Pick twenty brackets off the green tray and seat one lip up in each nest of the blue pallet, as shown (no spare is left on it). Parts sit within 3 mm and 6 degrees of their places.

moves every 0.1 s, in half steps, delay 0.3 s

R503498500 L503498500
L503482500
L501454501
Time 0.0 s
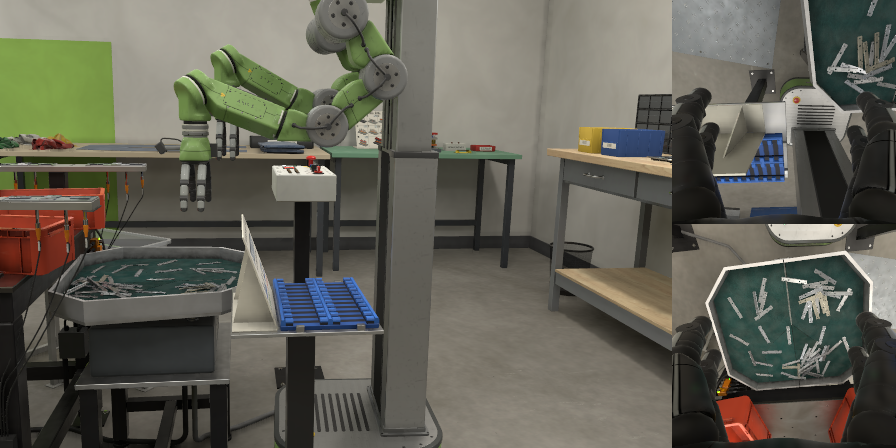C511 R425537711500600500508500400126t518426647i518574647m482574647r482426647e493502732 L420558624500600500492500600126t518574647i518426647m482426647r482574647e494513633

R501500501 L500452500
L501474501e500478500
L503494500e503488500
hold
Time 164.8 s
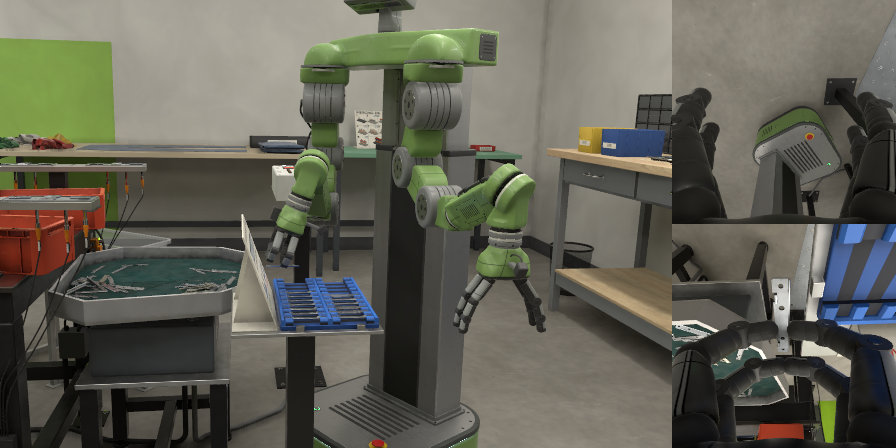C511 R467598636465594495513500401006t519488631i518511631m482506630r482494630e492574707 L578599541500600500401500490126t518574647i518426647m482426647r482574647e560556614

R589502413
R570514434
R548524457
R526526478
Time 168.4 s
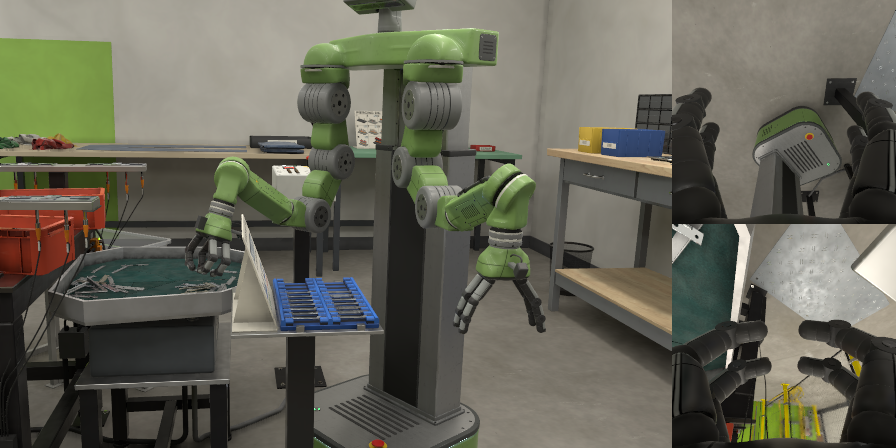C511 R416606629477593470573496431024t519480630i518520631m482520630r482480630e480577698 L578600541500600500401500490126t518574647i518426647m482426647r482574647e560556614

R491510604493434505500
R507506607494434503500
R521506610494434503500
R528508611494434503500
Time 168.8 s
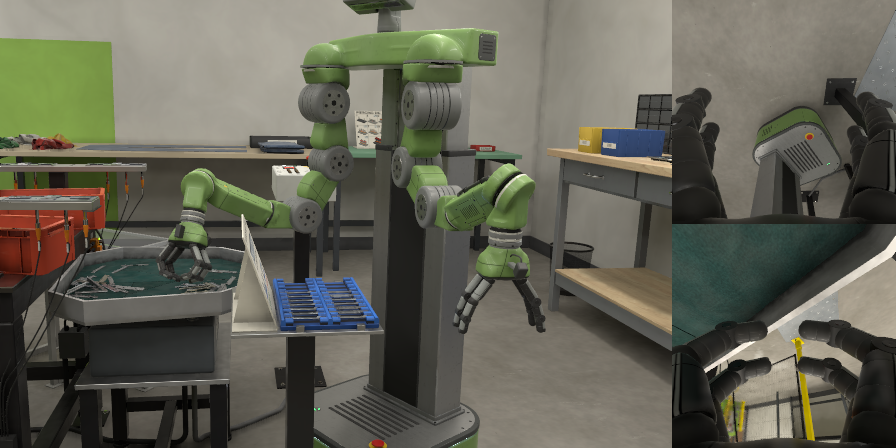C511 R405611642490591459595496468024t519480630i518520631m482520630r482480630e477577702 L578599541500600500401500490126t518574647i518426647m482426647r482574647e560556614

R534516613497438503500
R535522606499446501500
R530528580499462501500
R523528549500476500500
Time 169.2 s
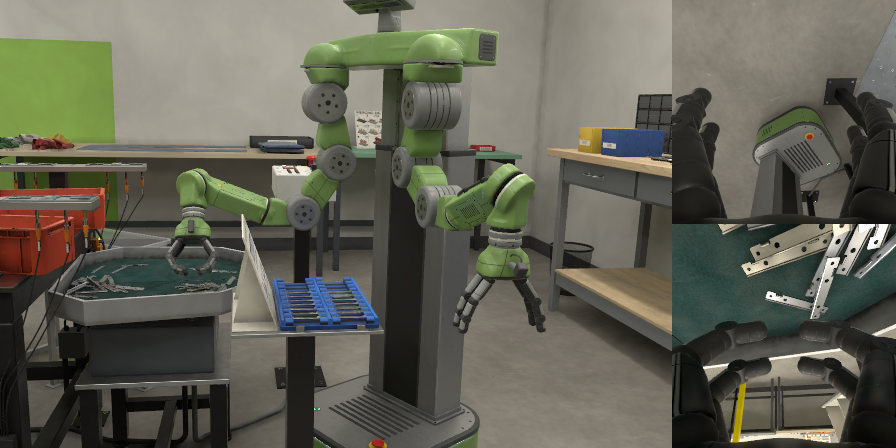C511 R409612664508588454599498515024t519480630i518520631m482520630r482480630e477576707 L578599541500600500401500490126t518574647i518426647m482426647r482574647e560556614

R515520522
Re503454500
Re500454500
hold
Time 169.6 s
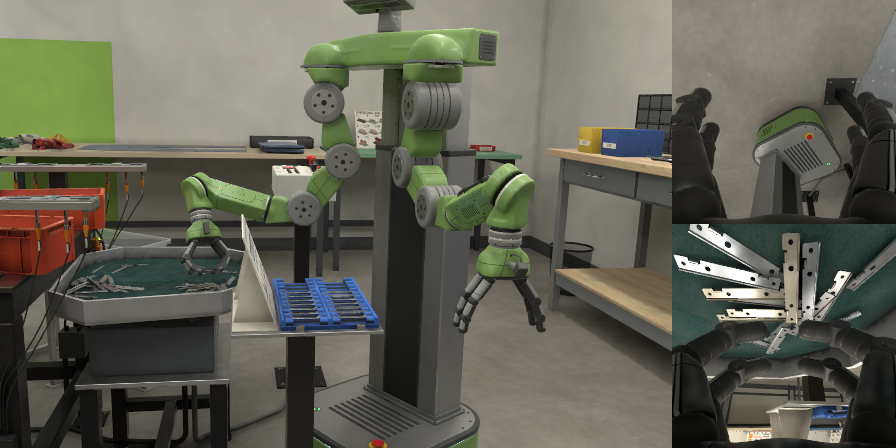C511 R416618681520587456590501543024t519480630i518520631m482520630r482480630e479573709 L578599541500600500401500490126t518574647i518426647m482426647r482574647e560556614

R499502501t500504500i500497500m500498500r500503500
R496516502t500506500i500495500m500496500r500505500
R494530503m500496500
R494528503t500504500i500495500m500496500r500505500
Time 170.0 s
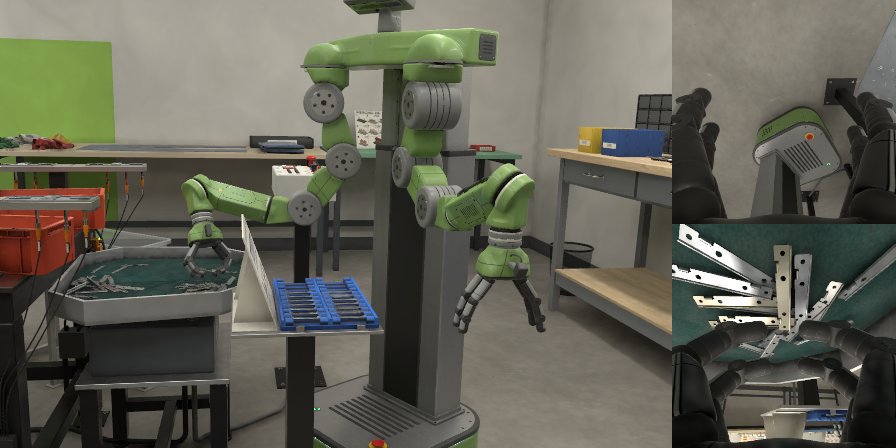C511 R417619682521588457590500544024t519480630i518520631m482520630r482480630e480573709 L578599541500600500401500490126t518574647i518426647m482426647r482574647e560556614

R497518503i500495500m500496500r500505500
R500508500t500502500i500495500m500496500r500505500
R501502501t500503500i500498500m500496500r500505500
Ri500501500m500496500r500505500
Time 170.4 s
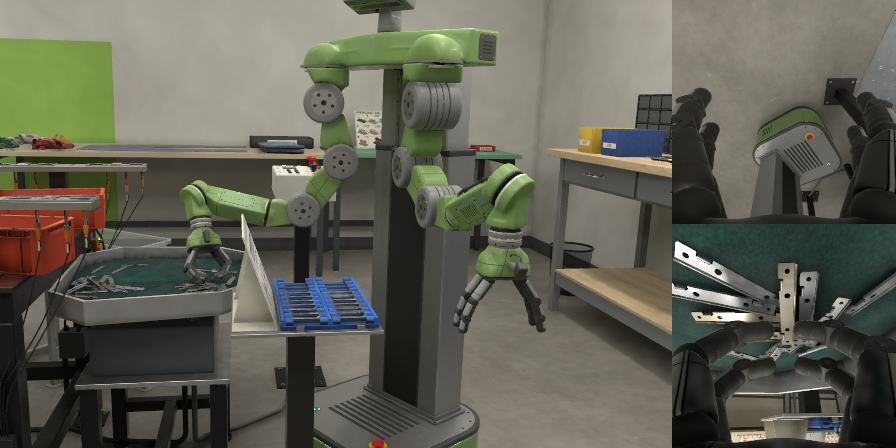C511 R416623682521588457590500544013t519485630i518515631m482516630r482485630e479575709 L578599541500600500401500490126t518574647i518426647m482426647r482574647e560556614

Rt500503501m500496500r500505500
Rt500498500m500496500r500505500
Rm500496500
Rm500495500
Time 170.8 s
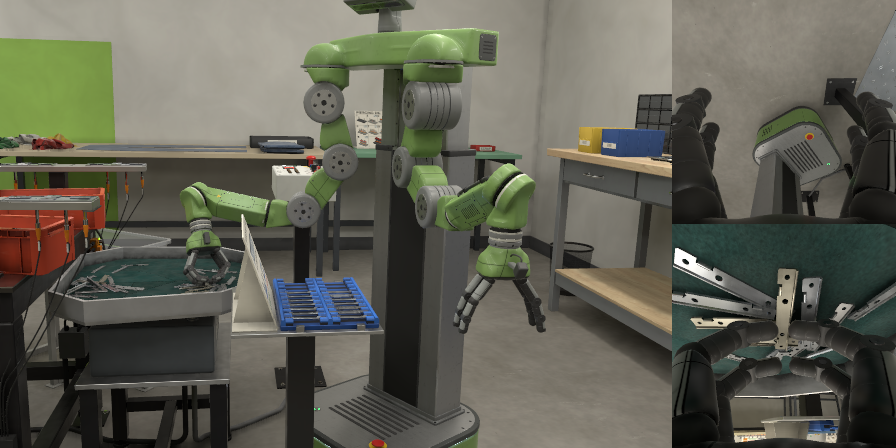C511 R415624682521588457590500544007t519489630i518512631m482512630r482491630e479575709 L578599541500600500401500490126t518574647i518426647m482426647r482574647e560556614

Rt500500501i500499500m500499500
Rt500503499i500496498m500497497r500504497
Rt500506498i500493496m500494495r500508495
R501494501t500506497i500492496m500492495r500509494
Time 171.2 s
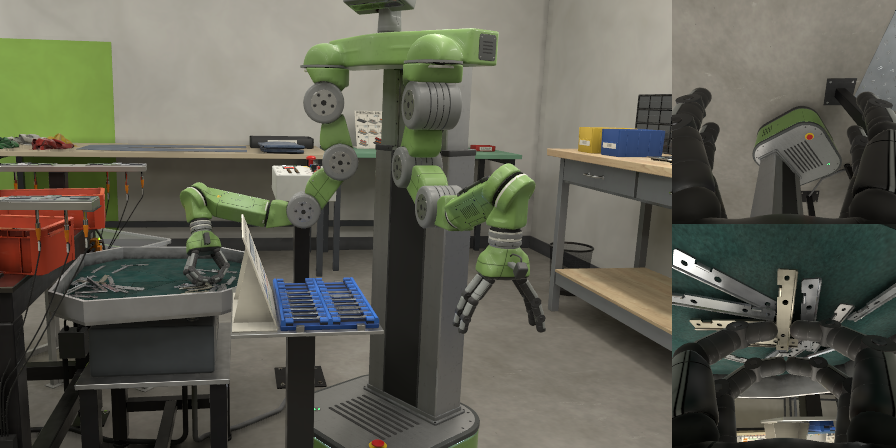C511 R415624682521588457590500544010t519487630i518513631m482508631r482494631e479575709 L578599541500600500401500490126t518574647i518426647m482426647r482574647e560556614

R501484501t500505498i500493497m500494497r500507496
R500470500
R500462500m500493497r500507496
R501474501
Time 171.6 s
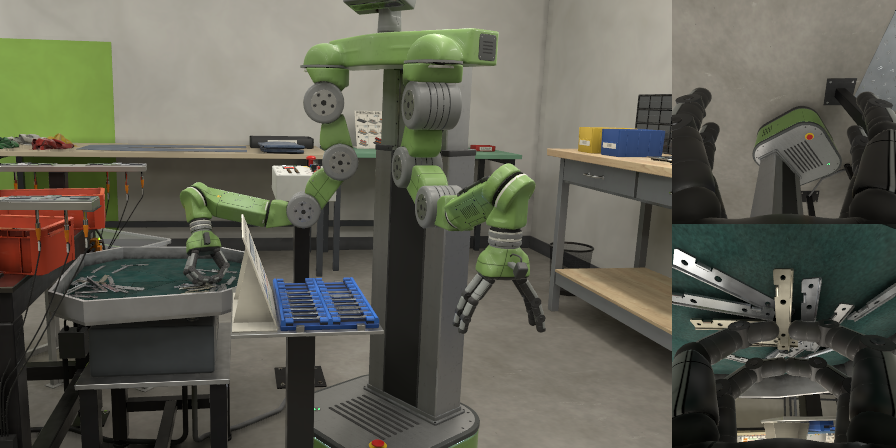C511 R415624682521588457590500544006t519489630i518512630m482507629r482496630e479575709 L578599541500600500401500490126t518574647i518426647m482426647r482574647e560556614

R501490501
Rt500506497i500492496m500492496r500508496
hold
R499498499r500509495
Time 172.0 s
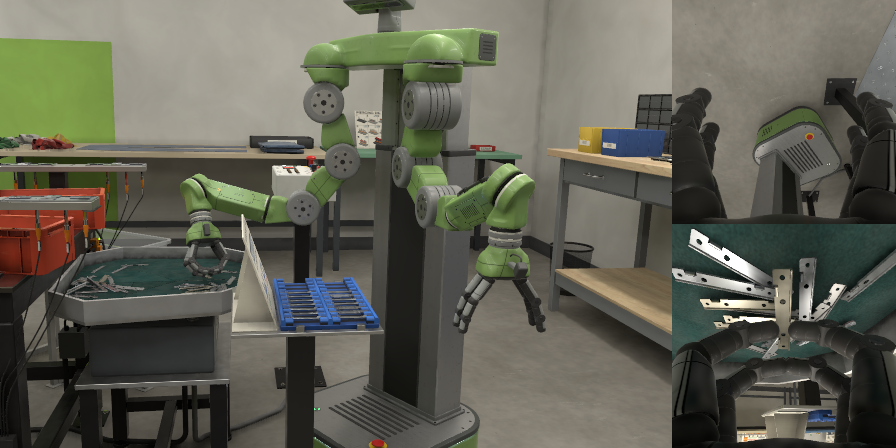C511 R416618682521588457590500544006t519489631i518512630m482507630r482495630e479573709 L578599541500600500401500490126t518574647i518426647m482426647r482574647e560556614

R492486482500508500500t500506496
R484474461503518500500
R475472430504536498500
R470478403504552498500
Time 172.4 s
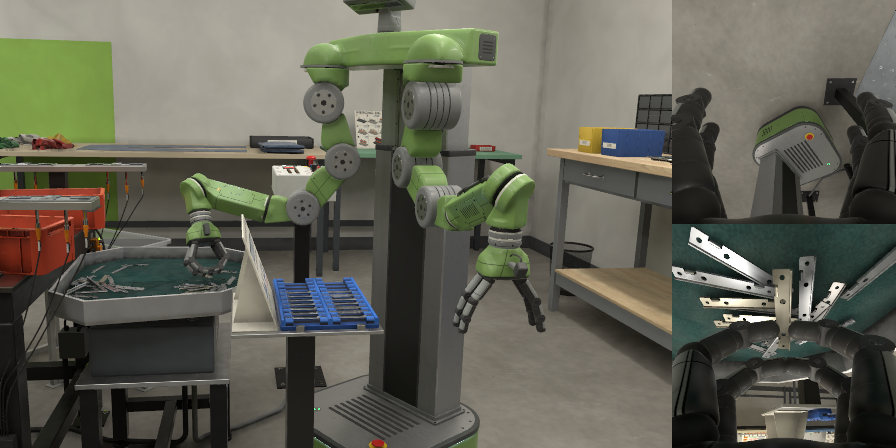C511 R415618682521588457590500544006t519489631i518512630m482507630r482496630e478573709 L578599541500600500401500490126t518574647i518426647m482426647r482574647e560556614

R468484391504562498500
R472488392503566497500
R479492396501568499500
R489494400503568500500
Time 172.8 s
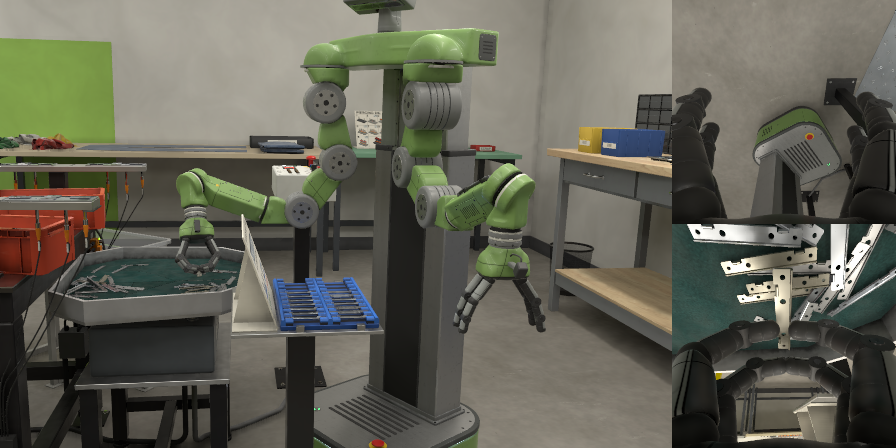C511 R410613668511589456598498521006t519489631i518512630m482507630r482496630e477576707 L578599541500600500401500490126t518574647i518426647m482426647r482574647e560556614

R503490402504570498500
R521482407504568498500
R548472425504568498500
R573462448503568500500
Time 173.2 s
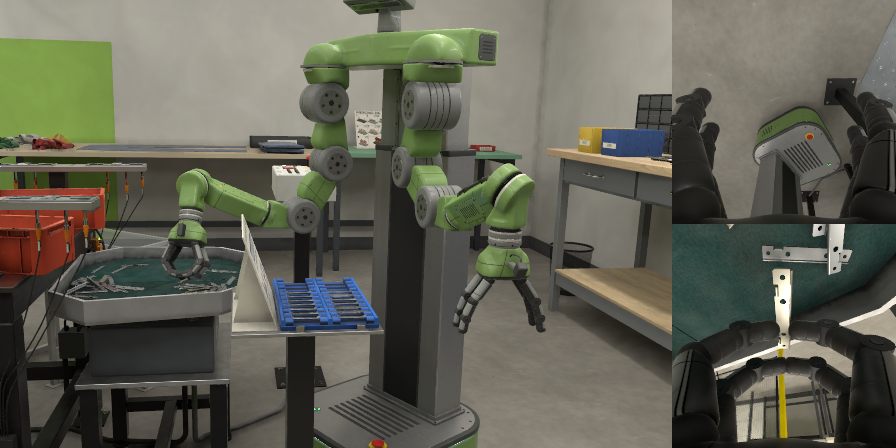C511 R405612644490591460595496468006t519489631i518512630m482507630r482496630e476578701 L578599541500600500401500490126t518574647i518426647m482426647r482574647e560556614

R593454482504568498500
R602454510503568497500
R610464531504568496500
R617478538504564496500
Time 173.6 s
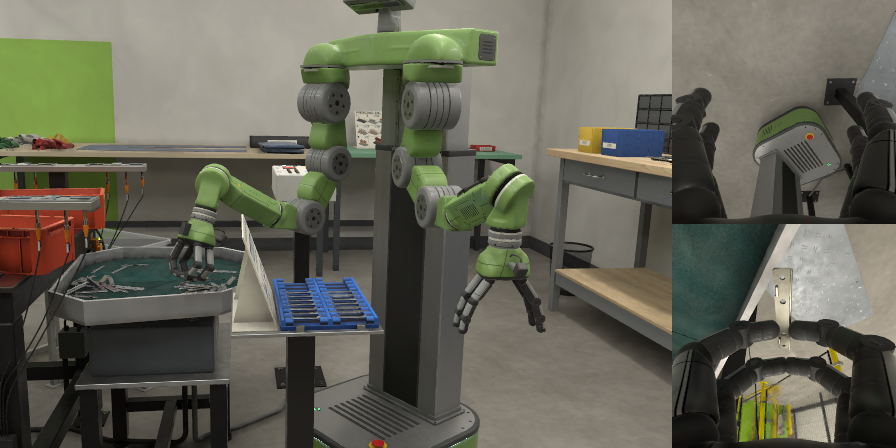C511 R413607630475592471572497431006t519489631i518512630m482507630r482496630e480578698 L578600541500600500401500490126t518574647i518426647m482426647r482574647e560556614

R624490534504550496500
R631498523504536496500
R633498512
R630496495501506496500
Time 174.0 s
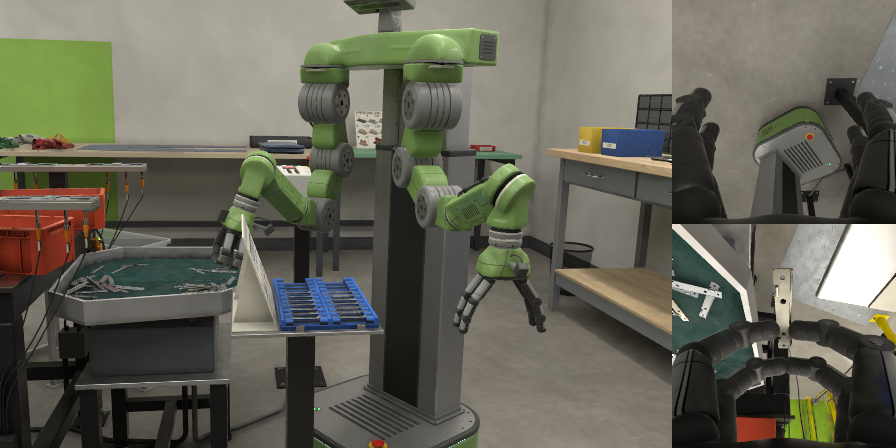C511 R436599635466593487532499405006t519489631i518512630m482507630r482496630e488577703 L578599541500600500401500490126t518574647i518426647m482426647r482574647e560556614

R613496458
R590498417
R554502392
R520506387
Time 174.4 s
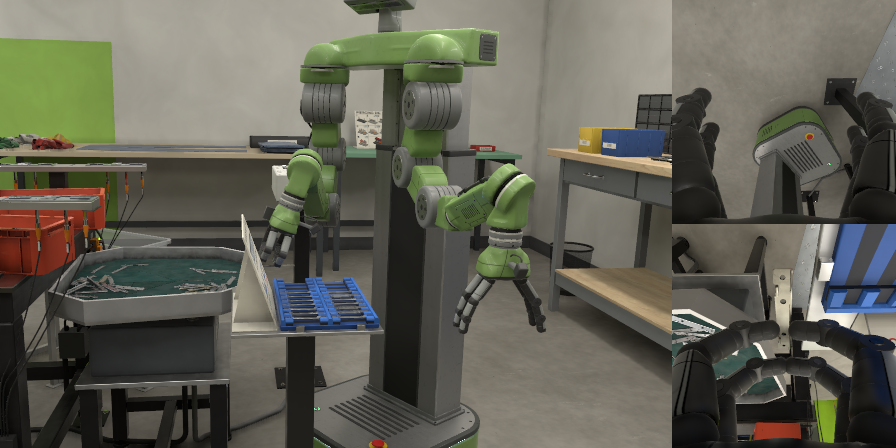C511 R463598637465594494516499401006t519489631i518512630m482507630r482496630e492574709 L578599541500600500401500490126t518574647i518426647m482426647r482574647e560556614

R495516411
R484524444499498499500
R483526474
R490522490
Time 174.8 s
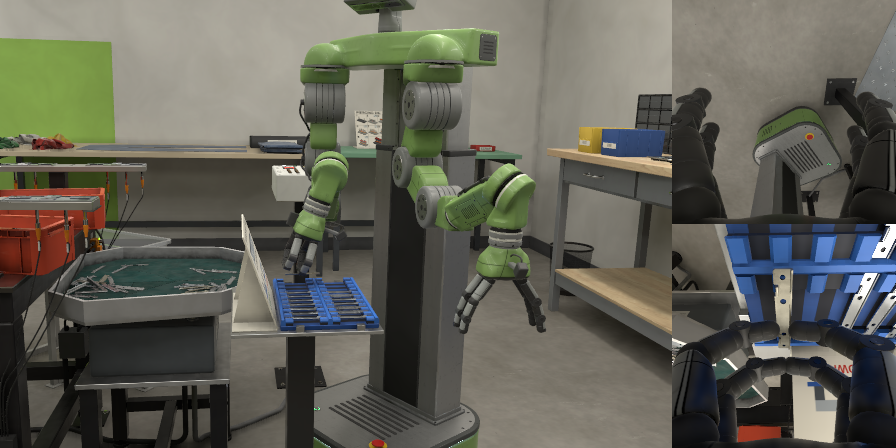C511 R476598617466594495515500401006t519489631i518512630m482507630r482496630e493572690 L578600541500600500401500490126t518574647i518426647m482426647r482574647e560556614

R496514499
hold
hold
Re500462511
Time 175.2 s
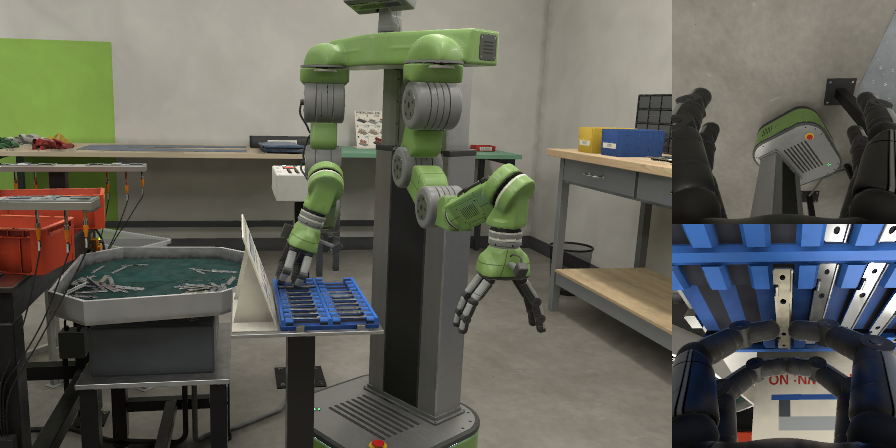C511 R473603609466594495515500401006t519489631i518512630m482507630r482496630e493574683 L578599541500600500401500490126t518574647i518426647m482426647r482574647e560556614

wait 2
R500498503t499505497i500494498m500494497r500507497
R500496503t500502499i500498499m500498499r500502499
Rt500499500i500501500m500501500r500499500
R499496501t500498500
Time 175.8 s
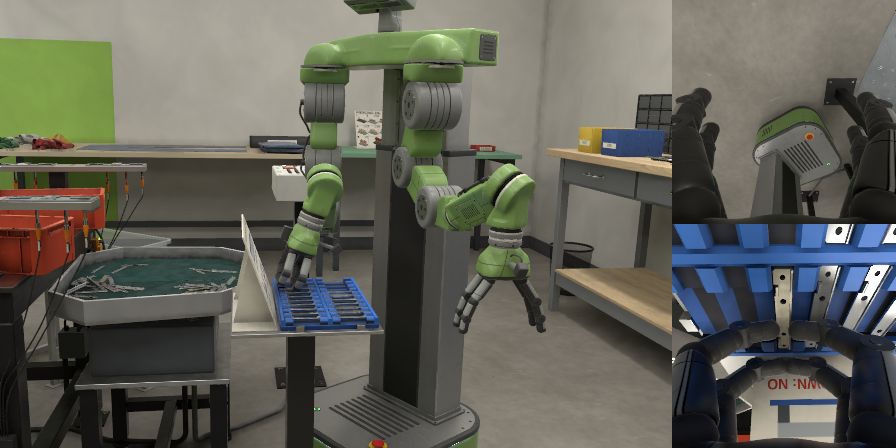C511 R473604609466594494516500401006t519489631i518512630m482507630r482496630e492575683 L578600541500600500401500490126t518574647i518426647m482426647r482574647e560556614

R499496501t500497500i500502500m500502500r500498500
R503492503t500495500i500505500m500506500r500493500
R514480508t500491500i500510500m500511500r500486500
R526468519t500493500i500508500
